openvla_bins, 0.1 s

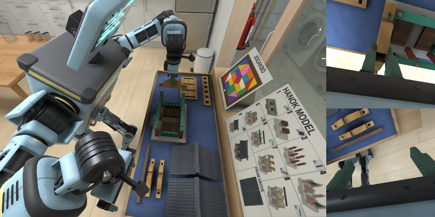R -118 223 437, 1 64 77, -28 74 -62, 110. L 50 -139 777, 1 64 77, -12 76 -64, 18. Base. Camera 1506, -1 -65 -76

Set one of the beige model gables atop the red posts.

128 128 128 128 128 128 255 128 134 129 128 128 128 0 128 128 128
